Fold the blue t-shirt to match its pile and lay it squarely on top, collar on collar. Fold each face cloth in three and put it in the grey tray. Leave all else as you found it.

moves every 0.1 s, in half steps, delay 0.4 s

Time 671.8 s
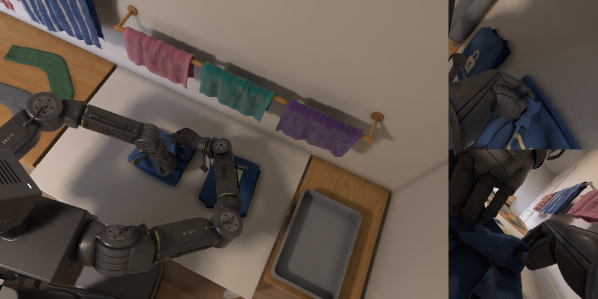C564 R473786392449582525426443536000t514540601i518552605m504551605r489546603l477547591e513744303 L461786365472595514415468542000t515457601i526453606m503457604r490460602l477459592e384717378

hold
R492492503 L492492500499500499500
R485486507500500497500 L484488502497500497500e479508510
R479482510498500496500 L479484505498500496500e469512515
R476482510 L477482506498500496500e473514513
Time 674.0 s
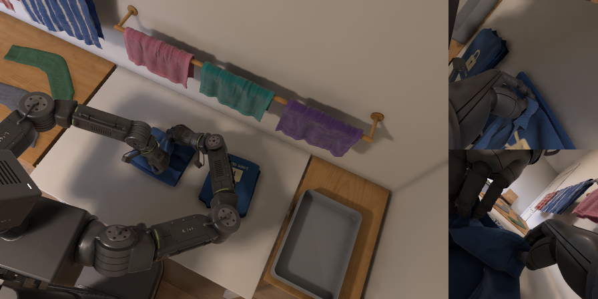C564 R468786395451584524425445537000t514540601i518552605m504551605r489546603l477547591e512745307 L456786366475596512414473542000t515457601i526453606m503457604r490460602l477459592e375723382

R508498494493500482500t499489501i500506500m500505500r500506500l500506500 L508498494497500492500t498516502i498494500m500490501r500491499l501493500
R508498494491500480500t500498500i500502500m500502500r500503500l500503500 L510498493497500492500t500504500i500497500m500498500r500498499
R507496493491500480500t500494500i500507500m500507500r500508500l500508500 L510498493497500492500t501505500i500493500m500495500r500493500l500492500
R507496493490500482500t500499500i500502500m500502500r500503500l500502500e506474508 L510498493497500492500t501500500i500498500m500499500r500498500l500496500
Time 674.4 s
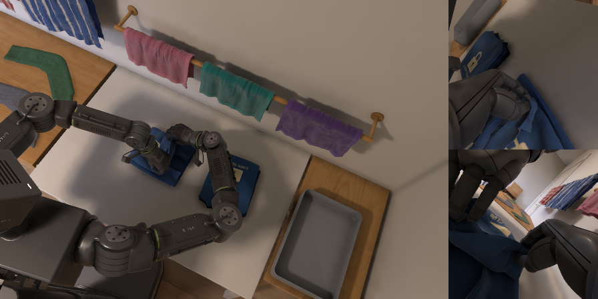C564 R469786395458589521421454539010t513530604i517552605m504553605r489552602l477554592e513742307 L457786365478597510413476543002t514465603i519450605m503452604r490452603l476451592e375724382

R508496494491500483500t500494500i500506500m500506500r500507500l500506500 L508498494497500492500t500506500i500493500m500494500r500493500l500493500
R510498493491500483500t500498500i500502500m500502500r500502500l500502500 L510498493497500492500t500501500i500498500m500498500r500498500l500498500
R515498490493500485500t500495500i500506500m500506500r500506500l500506500 L513500490496500493500t500506500i500493500m500493500r500493500l500493500
R520498488495500487500t500498500i500501500m500502500r500501500l500502500 L518500487497500494500t500501500i500498500m500498500r500498500l500498500e513522490
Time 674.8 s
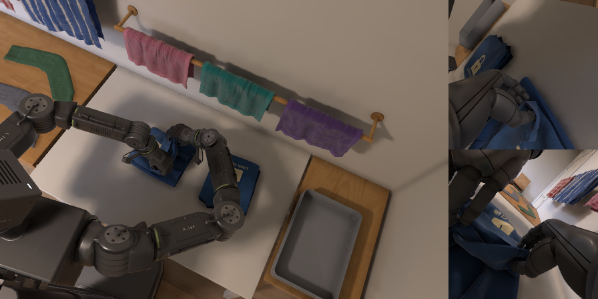C564 R471786394469594516416465541025t513521604i518558605m503558605r489558602l477560592e514738307 L459786364483598508412481544021t512478605i518445605m503444605r490444602l477443592e375725382

R522498485496500490500t500496500i500503500m500503500r500503500l500503500 L521500487497500494500t500506500i500495500m500495500r500495500l500495500e514526488
R524500484497500492500t500498500 L522500485t500502500i500499500m500499500r500499500l500499499e517528486
R525500485496500493500t500498500i500502500m500502500r500502500 L522500485497498494500t500504500i500497500m500497500r500497500l500497499e515522487
R525500485497500492500l500501500 L522500485t500502500e518514487
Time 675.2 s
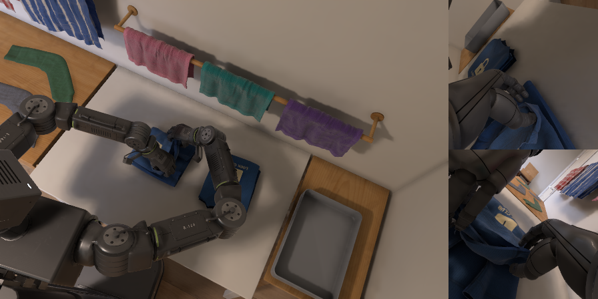C564 R473786393477597511413474543033t512517604i518562605m503562605r489563602l476564592e515735308 L461786364487599506411485544029t512481605i517440605m503440605r490440602l477438592e375727382

R525500485496500490500t500499500i500501500r500501500 L522500485497500494500i500498500m500498500r500498500l500498500e520508488
R525500485496500490500i500501500m500501500r500501500l501501500 L524500487t500501500i500498500r500498500l500498500
R525500485494500492500 L524500487498500493500i500499500r500499500
R525500485496500493500t500499500i500501500r500501500l500501500 L522500485t500501500i500499500m500499500r500499500
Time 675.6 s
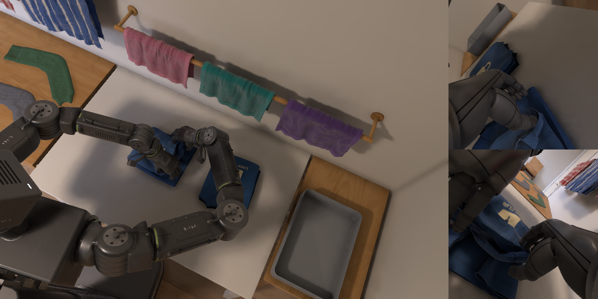C564 R479786390483598509412481544040t512513604i518566605m503566605r489566602l476568592e517733306 L466786361490599504411489544038t512486605i517436605m503435605r489435602l477433592e377731380

R524500484496500493500 L521500487497500494500
R524500484497500492500 L521500487498500496500
R525500485496500490500 L522500485498500496500
R524496487496500490500 L521498487498500496500
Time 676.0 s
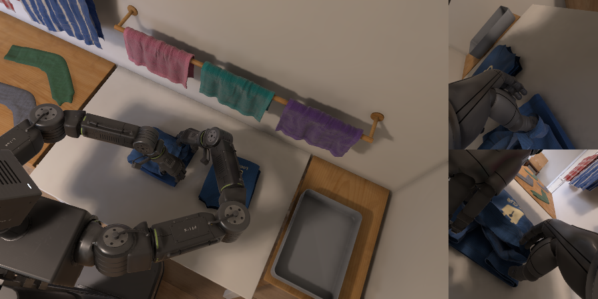C564 R484786388488599506411487544042t512512604i518567605m503567605r489567602l477569592e517731305 L470787359492600503411492544042t512488605i517433605m503433605r489433602l477431591e380732378

R515482490 L514482488498498496500
R508464494497500494500 L505464489498496496500
R501450496 L500450489498494496500
R500446497498500496500 L495446487498492496500
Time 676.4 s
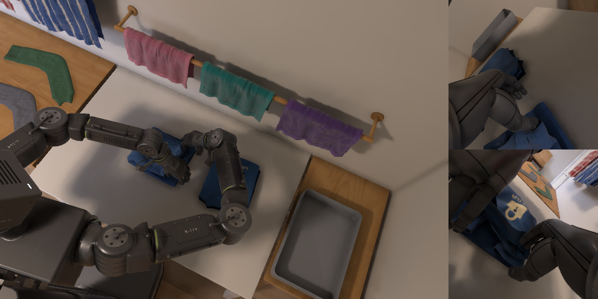C564 R488787385492600504411491544043t512512604i518567605m503567605r489568602l477569592e518730303 L474787357495600502410495544043t512488605i518433605m503433605r489432602l477431591e383733375

R500444497498500496500 L494446489498492496500
R501444499498500496500e504472504 L497446489500492497500
R501444499498500496500e503474506 L496446490500492497500e496468510
R500448497498500496500 L496448490499494499500e499470507
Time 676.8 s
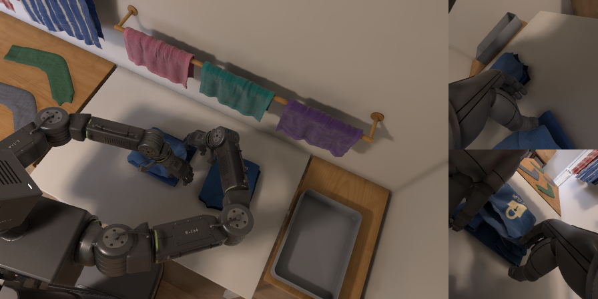C564 R491783384496600502411496545043t512512604i518567605m503567605r489568602l477569592e519728302 L477783355497600501410497543043t512488605i518433605m503433605r489432602l477431591e384732375

R499464499 L496462493499496499500e502478504
R499480499499500499500
hold
hold
